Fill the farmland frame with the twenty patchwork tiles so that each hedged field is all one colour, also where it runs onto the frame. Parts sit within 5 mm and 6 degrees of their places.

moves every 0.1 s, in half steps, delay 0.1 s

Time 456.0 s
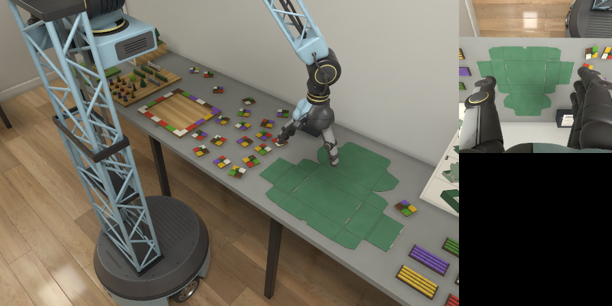C542 R562678455501600500429501570153t500408676i530590678m500590678r470590678e487520461

hold
Ri500503499r500503499
Ri500513494r500513494
Ri500520490r500520490
Ri500528483r500528483
Ri500522485r500522485
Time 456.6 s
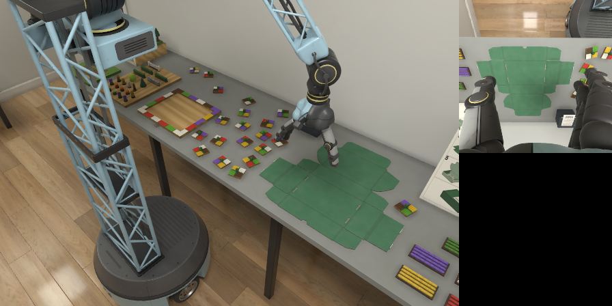C542 R562678455501600500429501570153t500408676i530606671m500590678r470606671e487520461

Ri500512491r500512491
Ri500506495r500506495
Ri500503497r500503497
hold
Ri500502498r500502498 B495500500
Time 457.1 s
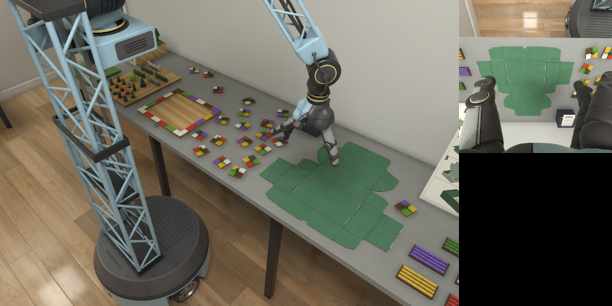C542 R562678455501600500429500570153t500407676i530623659m500590678r470623659e487520461

Ri500504496r500504496 B483500500
Ri500504496r500504496 B467500500
B453500500
Ri500504496r500504496 B446500500
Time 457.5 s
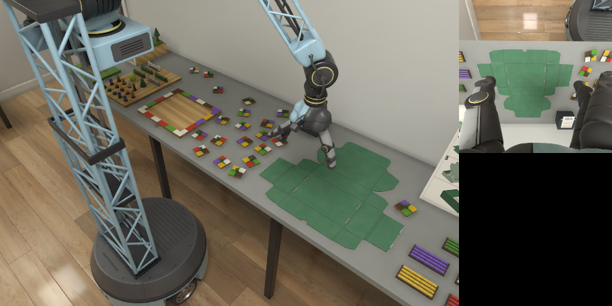C542 R558678451500600500429500570153t500407676i530622659m500590678r470622659e483520457

B446500500
B453500500
B466500499
B483500499
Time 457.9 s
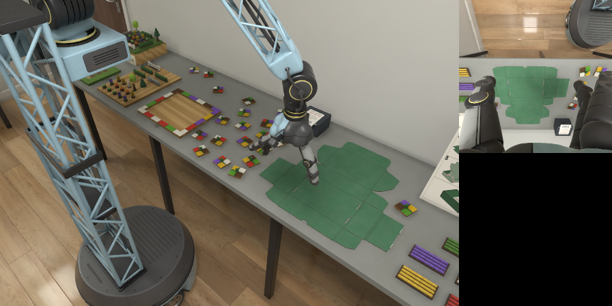C542 R542678435501600500429501570153t500407676i530622660m500590678r470622660e468520441

hold
hold
hold
hold
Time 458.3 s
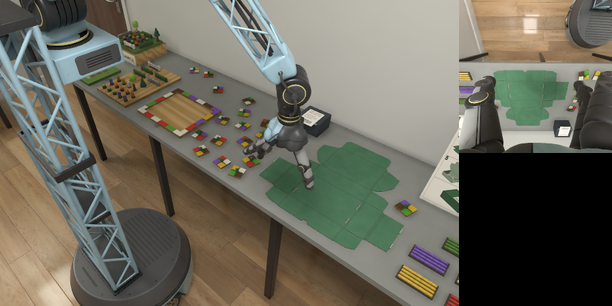C542 R539678432501600500429500570153t500407676i530622660m500590678r470622660e464520438

hold
hold
hold
R498498498
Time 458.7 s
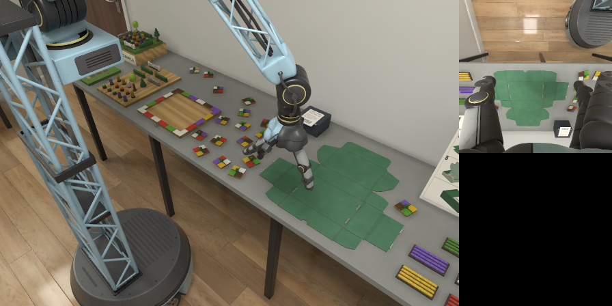C542 R539678432501600500429501570153t500407676i530622660m500590678r470622660e464520438

hold
Re496502501
hold
Re492506501
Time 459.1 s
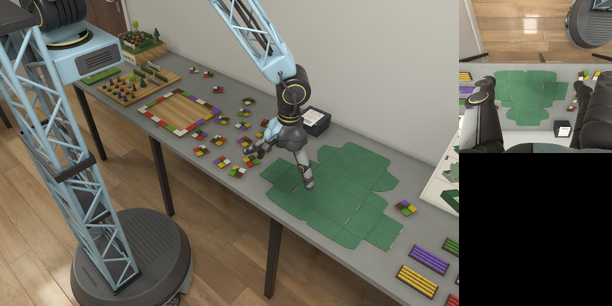C542 R539678432501600500429501570153t500407676i530622660m500590678r470622660e464520438

Re492506501
Re490508502
Re488506502
Re488510502
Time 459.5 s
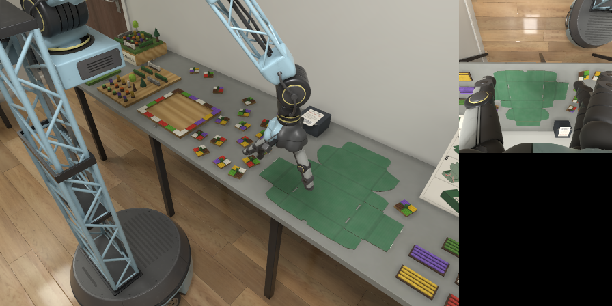C542 R539678432501600500429501570153t500407676i530622660m500590678r470622660e463521438

R500498500e487512504
Re487512504
Re485514505
Re484516503
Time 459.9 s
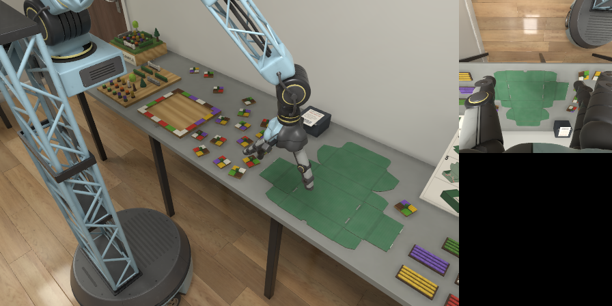C542 R539678432501600500429501570153t500407676i530622660m500590678r470622660e460523439

Re483518505
Re483518505
Re483520505
Re483518505
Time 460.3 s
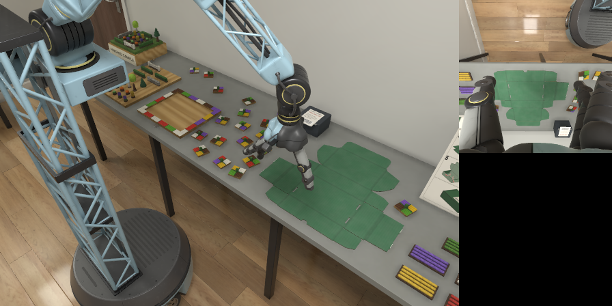C542 R539678432501600500429501570153t500407676i530622660m500590678r470622660e457527440

Re483520505
Re483520505
Re483520505
Re485520507
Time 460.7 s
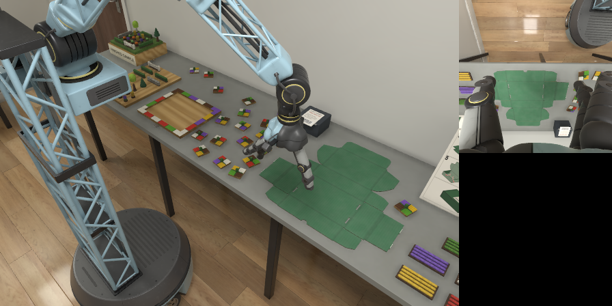C542 R539677432501600500429501570153t500407676i530622660m500590678r470622660e453531441

Re485520507
Re485522507
Re483524507
Re483524507
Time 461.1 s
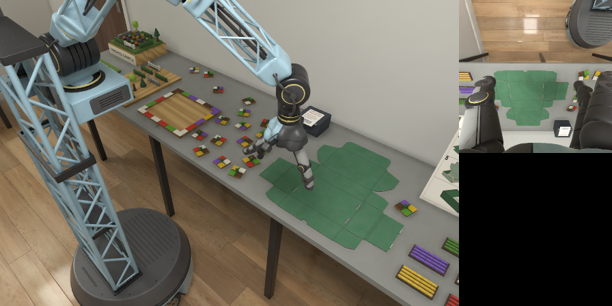C542 R539677432501600500429501570153t500407676i530622660m500590678r470622660e450535443

Re483524507
R500500500e483524507
Re483526507
Re485526507
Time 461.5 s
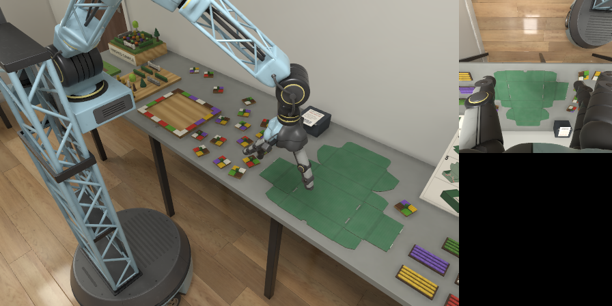C542 R539677432501600500429501570153t500407676i530622660m500590678r470622660e446539444

Re485526509
Re485526509
Re485528507
Re485528507
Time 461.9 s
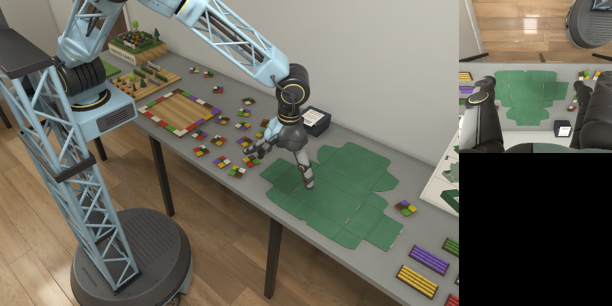C542 R539677432501600500429501570153t500407676i530622660m500590678r470622660e443545446

R500500500e487524506
Re491520506
Re493516505
R500502500e494514503
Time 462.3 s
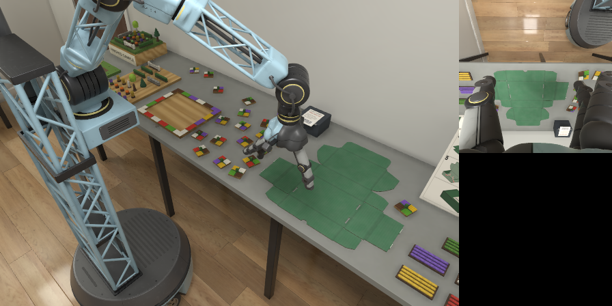C542 R539677432501600500429501570153t500407676i530622660m500590678r470622660e440550448

Re494512503
hold
Re496508503
hold
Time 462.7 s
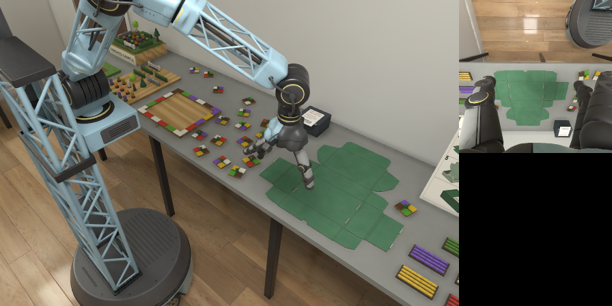C542 R539678432501600500429501570153t500407676i530622660m500590678r470622660e439552448

hold
hold
hold
R500502502500502500500t500501500i500503497r500503497
R499502506500504500500t500504500m500496500
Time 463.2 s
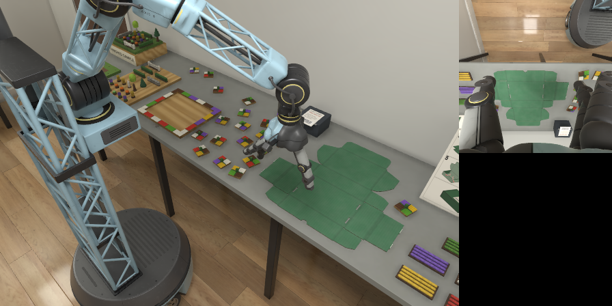C542 R539678432501600500429501570153t500407676i530622660m500590678r470622660e438553448

R497500519500512500500t500507500m500493500
R498500533500522500500t500509500m500490500
R497498551500534500500t500510500m500490500
R498500567500544500500t500510499m500490499
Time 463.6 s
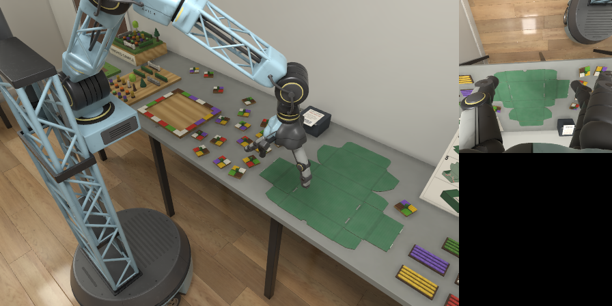C542 R538678435501600500435500576145t500415676i530621660m500583679r470621660e439551451

R496500580500554500500t500508499m500490499
R496504588500560500500t500507499m500490499
R494510591498562500500t500506500m500489500
R494522591498562502500t500507500m500489500
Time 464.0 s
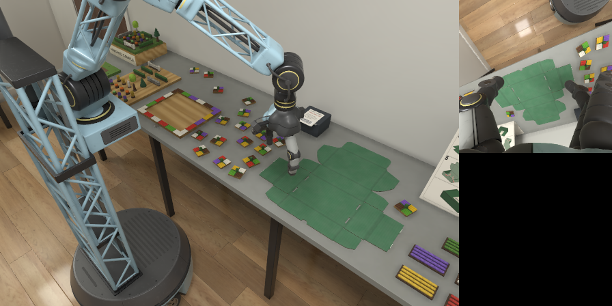C542 R538678451501600500467500594121t500425676i530621660m500569678r470621660e440547462

R496536592500562502500t500508500m500489500
R496548592500562500500t500508500m500489500
R494558592500562500500t500509500m500489500
R494562592500562500500t500509500m500488500
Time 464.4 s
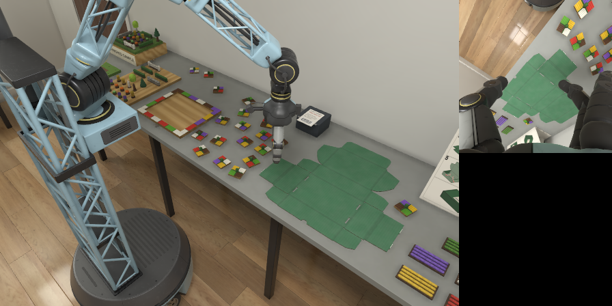C542 R537685470500600499512501599100t500433676i530621660m500556678r470621660e444546474

R494566591500564500500t500509500m500488500
R494566592500564500500t500509500m500488500
R494566592500562498500t500509500m500488500
R496564592500562498500t500509500m500488500
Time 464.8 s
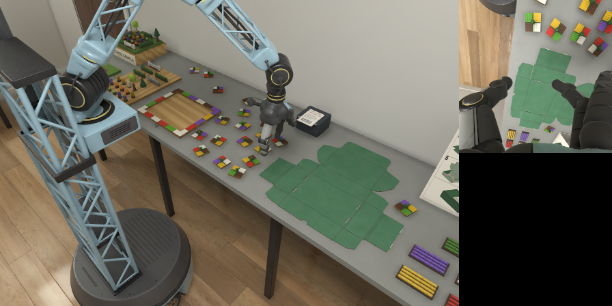C542 R536698489499600499555501584077t500442676i530621660m500542678r470621660e452550487

R494564592500562500500t500510500m500489500
R494564592500562500500t500511500m500496500
R494566591500562498500t500511500m500496500
R496564590500562498500t500512500
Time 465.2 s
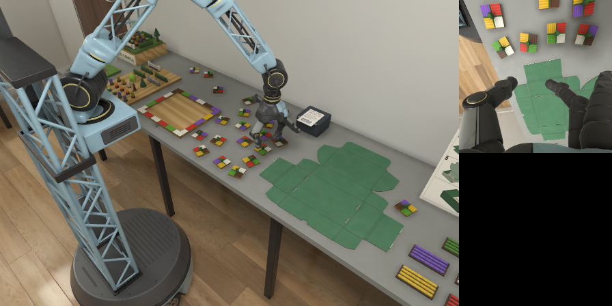C542 R535712508499600500586501551054t500453676i530621660m500530678r470621660e460555503

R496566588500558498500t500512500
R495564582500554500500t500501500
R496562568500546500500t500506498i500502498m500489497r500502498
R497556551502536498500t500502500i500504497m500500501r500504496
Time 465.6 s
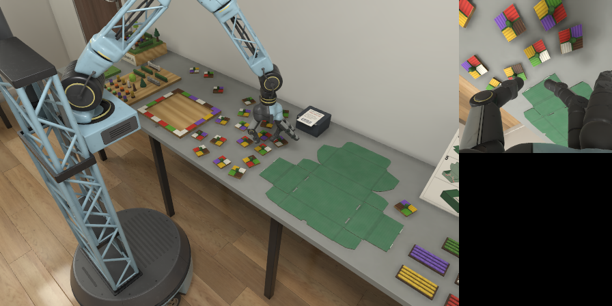C542 R534726526499600499599501511040t500464676i530621660m500528678r470621660e466563520

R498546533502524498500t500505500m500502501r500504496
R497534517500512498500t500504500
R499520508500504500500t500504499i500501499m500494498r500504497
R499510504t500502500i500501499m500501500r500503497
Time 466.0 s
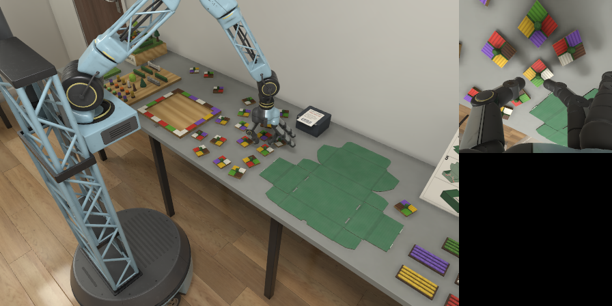C542 R533736534500600500600500491036t500468676i530624658m500527678r470620661e470570528

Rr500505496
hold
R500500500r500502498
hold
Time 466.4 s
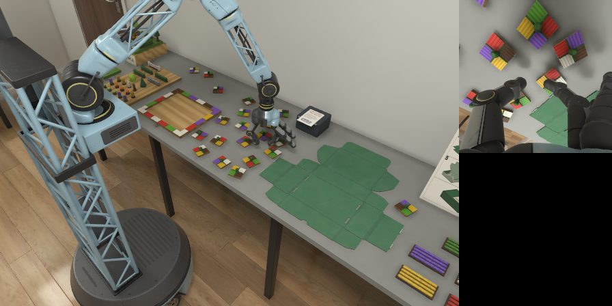C542 R533737534500600500600500491034t500470676i530625657m500527678r470625657e470571528

hold
hold
R508498497
R517496491
R535496479
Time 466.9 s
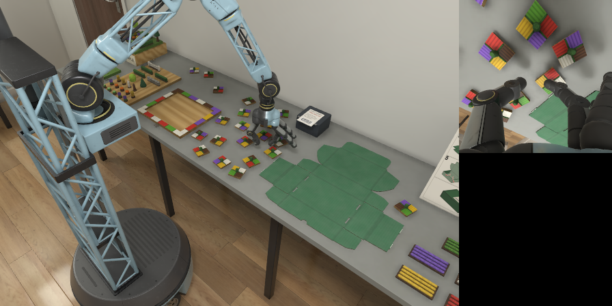C542 R534737534500600500600500491034t500470676i530625657m500527678r470625657e471571528

R548496475500502498500
R543498478
R528500485
hold
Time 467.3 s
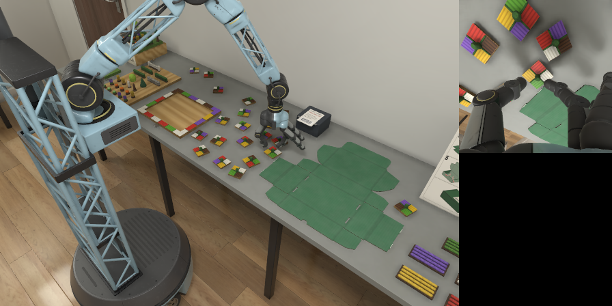C542 R542736529500600500600500490034t500470676i530625657m500527678r470625657e473574525

R504500497
hold
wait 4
R498508500
R498518500
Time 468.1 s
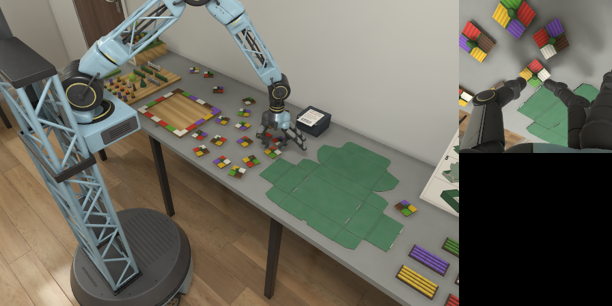C542 R543736529500600500600500490034t500470676i530625657m500527678r470625657e474575525

R498526502
R500524502
R500520500
R500514500
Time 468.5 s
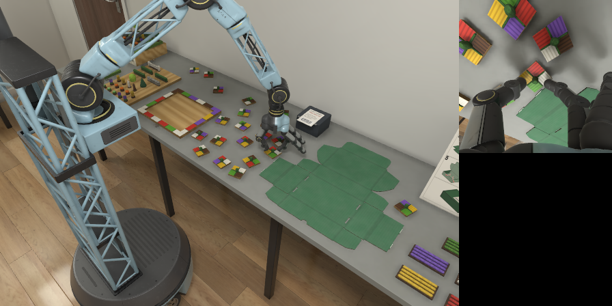C542 R543741529500600500600500490034t500470676i530625657m500527678r470625657e476578525

R500510500
R500508500
R500508500
R500512500
Rt500501500
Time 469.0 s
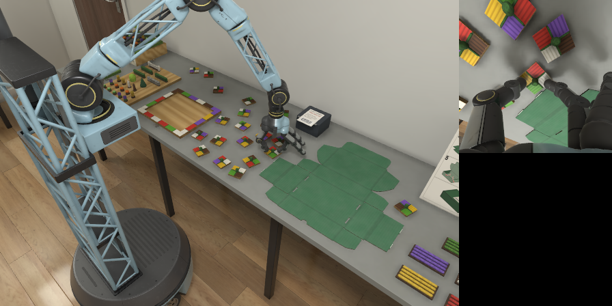C542 R543743529500600500600500490034t500470676i530625657m500527678r470625657e477579525

hold
R498512500500500500500
Rt500503499i500497502m500495499r500497502
Rt500507498i500493506m500489497r500493506
Rt500509498i500493506m500485496r500493506
R502508500i500492506m500489497r500492506
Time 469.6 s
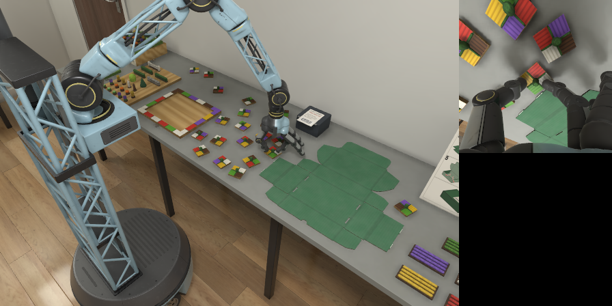C542 R543743529500600500600500490026t500472674i530621660m500521676r470621660e477579525

R502502502t500507499i500492506r500492506
R500496502t500506499i500492506m500495499r500492506
Rt500505499i500492505r500492505
R500496500t500504500i500492505m500496500r500492505
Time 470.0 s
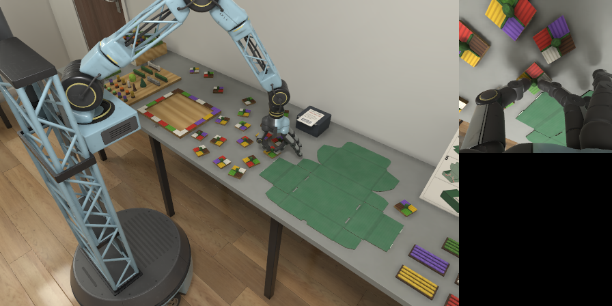C542 R543743530500600500600500490012t500479673i530611668m500514674r470611667e477579525

R500500500t500504500i500492505r500492505
R500502500i500492505m500496499r500492505
Rt500505499i500492504m500495498r500492504
Ri500495502m500494498r500493503
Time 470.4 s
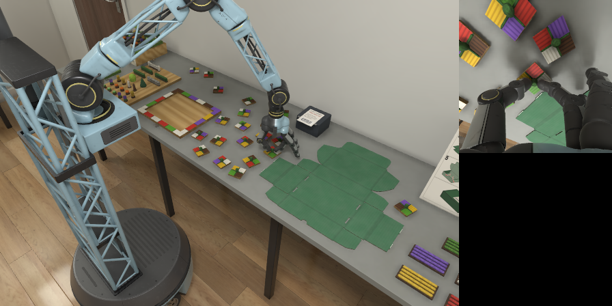C542 R543743529500600500600500490010t500480674i530601674m500513675r470602673e477579525

Ri500497501r500495502
Rt500504499i500497501r500497502
R500500500r500498501
R500496500
R500486500
R496476503500498500500
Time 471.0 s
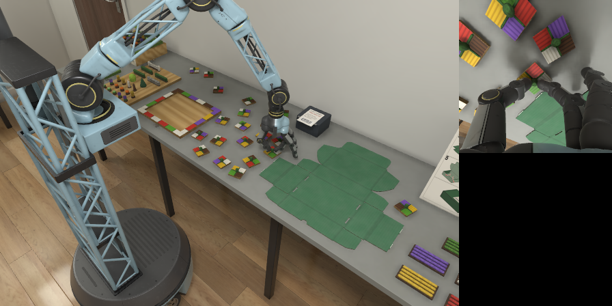C542 R543742529500600500600500490010t500480674i530595676m500513675r470595676e477579525

R480458512500488500500t500505499
R460450524500474500500
R430460541500456500500m500493498
R404480554500438502500
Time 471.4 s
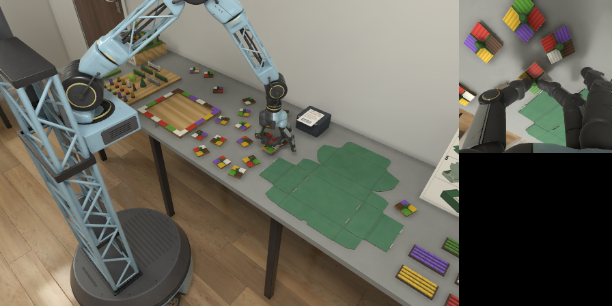C542 R539735532501600500600499499010t500481675i530595676m500513675r470594676e472572525

R386496565500428502500
R380498568500424502500
R377498571500422500500
R379500573500422500500
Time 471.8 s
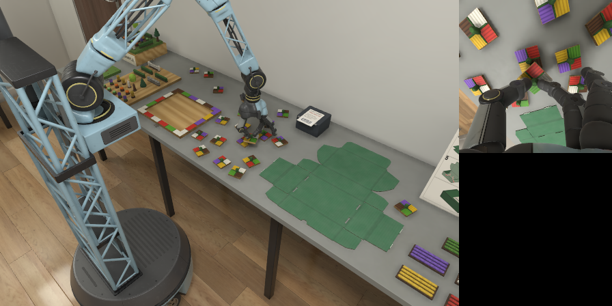C542 R517733544500600500589499546010t500481675i530595676m500513676r470594676e463563527

R377500571500422502500
R379500571500422502500
R378500569500422502500
R379500571498422502500
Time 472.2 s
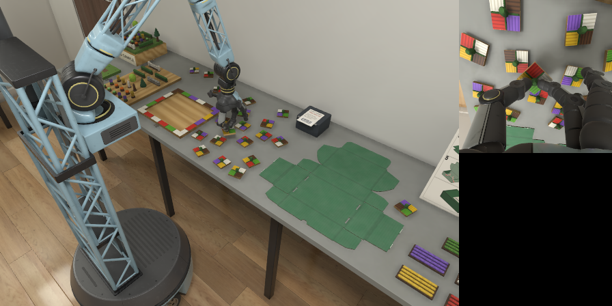C542 R492732559501600500550499587010t500481675i530595676m500513676r470594676e455557534

R379500571498422502500
R379500571500422502500
R379500571500422502500
R379500571500422502500
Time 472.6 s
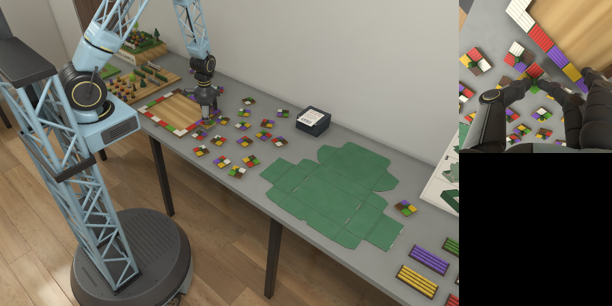C542 R467733574500600500495500600010t500481675i530595676m500513676r470594676e445553545

R379500571500422500500
R379500571500422500500
R379500573500422502500
R379500571500422502500
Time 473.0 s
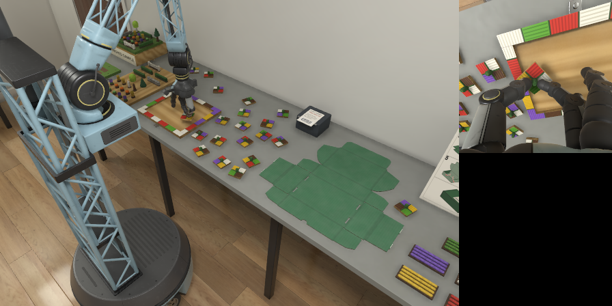C542 R441733588501600500442501581010t500481675i530595676m500513676r470594676e432552559

R379500571500422502500
R379500571500422502500
R384502568500426502500e459512542
R393506562500432502500e464516539
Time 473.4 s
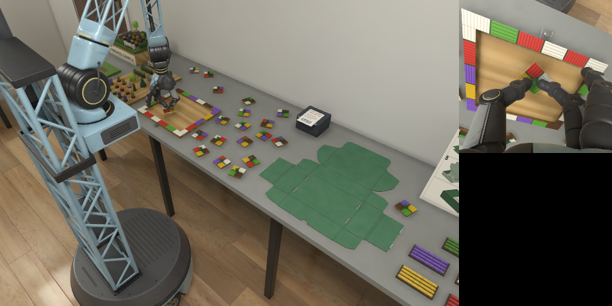C542 R416733603500600500407501537010t500481675i530595676m500513676r470594676e420553570

R417512547500448502500e473520539
R443518533502464500500e482522536
R472518515502482500500e490516524
R491512506e496510513
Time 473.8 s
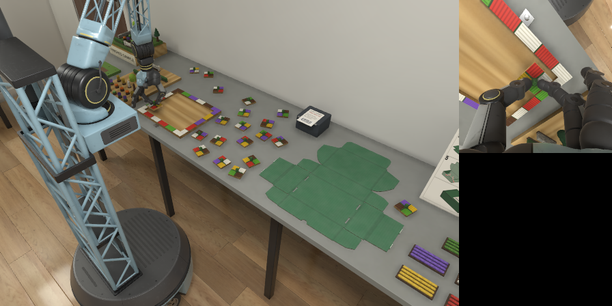C542 R398735613501600500400501498010t500481675i530595676m500513676r470594676e413557579

R500504502500500502500e499502504
hold
hold
hold
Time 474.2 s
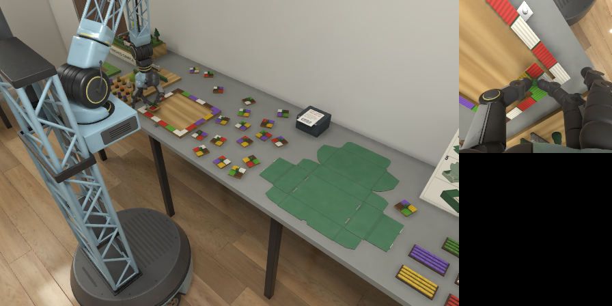C542 R396737614500600500400500495010t500481675i530595676m500513676r470594676e412558581

hold
R492502501500502500500
R486504502500504500500
R488506502
R496506501
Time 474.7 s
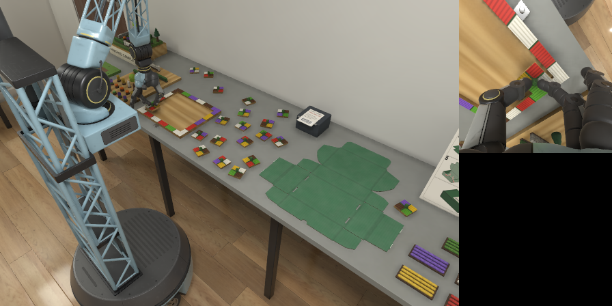C542 R395737614500600500400500497010t500481675i530595676m500513676r470594676e411558581

R502512498
R500516498
R500516500
R500512500
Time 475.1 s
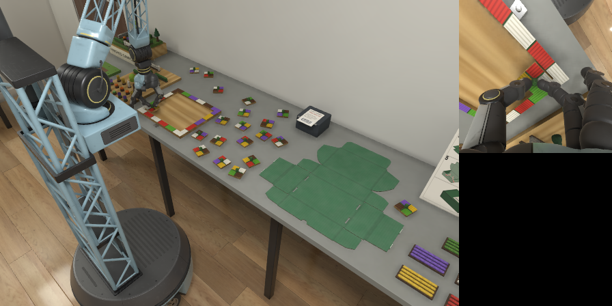C542 R394739614500600500400500497010t500481675i530595676m500513676r470594676e409560584

R496508499
R492506499
R492504499
hold
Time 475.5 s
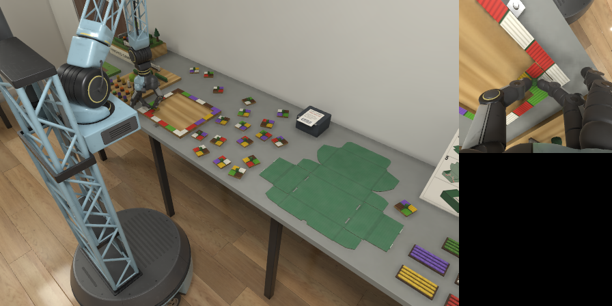C542 R394741614500600500400500497009t500480675i530595676m500513676r470594676e408561586

hold
R498502498t500505499m500495499
R498500498t500502500m500498500
Rt500499500m500501500
hold
R498500500m500501499
R500494500t500499500m500502500
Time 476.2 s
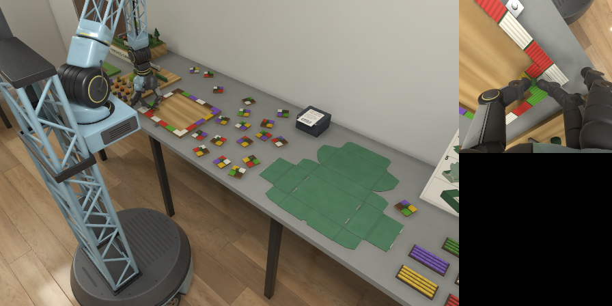C542 R393741614500600500400500497012t500478675i530595676m500513676r470594676e407561586

R500488500t500497499m500504500
R500482500t500493500i500510495m500510501r500510495
R500480500i500519489m500511502r500519489
R506482497500502500500i500520488m500509502r500520488
